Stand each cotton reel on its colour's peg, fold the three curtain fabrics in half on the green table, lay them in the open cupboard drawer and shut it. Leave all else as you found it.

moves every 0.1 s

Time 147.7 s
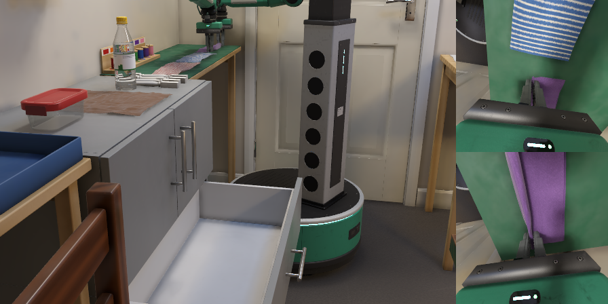C518 R489578898500600500402500521009e575515862 L478578850501600501402501522005e466501759

R499501500
hold
L497502498
hold
hold
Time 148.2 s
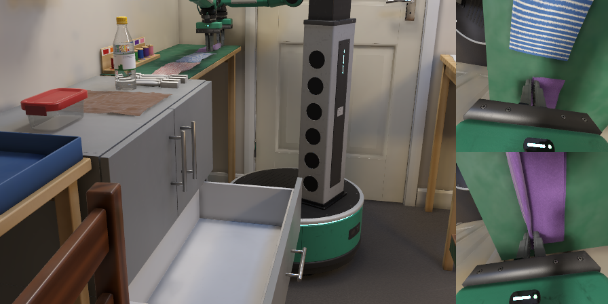C518 R489578898500600500402500520009e575515862 L478578850501600501402501522005e466501759

hold
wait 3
R498497500 L497498498
R497491500 L496492498
R496484500 L496484499500500500495
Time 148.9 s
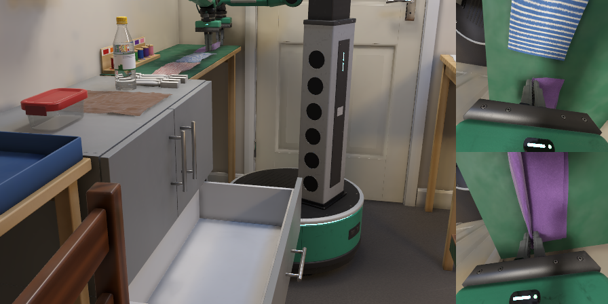C518 R488576898500600500402500521008e575515862 L477576850500600500402500522003e465501759

R496477500 L496477500
R496470500 L495471500
R495467500 L495468500
R494466498 L494467499
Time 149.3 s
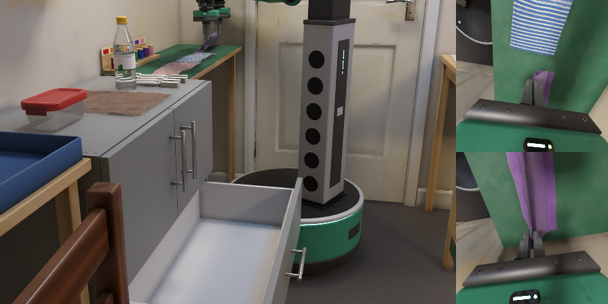C518 R486563898500600500402500521008e574514864 L475563850500600501402500522002e461498758

R493468495500501500500 L492468496
R494474485500504500500 L489473487500503500500
R497481474500507499500 L486481477500507500500
R499489467500509499500 L484489471500509500500
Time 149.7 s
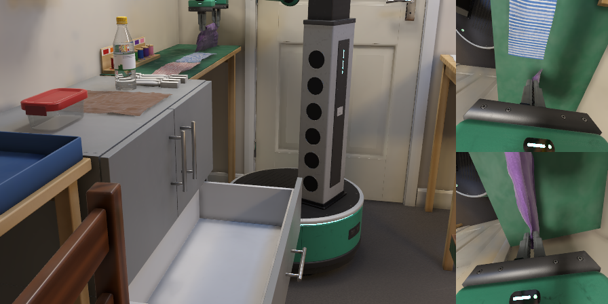C518 R484553891500600500404500528008e572514862 L469553844500600501404500528002e454495752

R499495463500509500500 L485495469500509500500e481493474
R500498463500509500500 L486498469500510500500
R500498463500509500500e500508480 L485498470500510500500
R499498463500510500500e499508480 L486498470499509500500
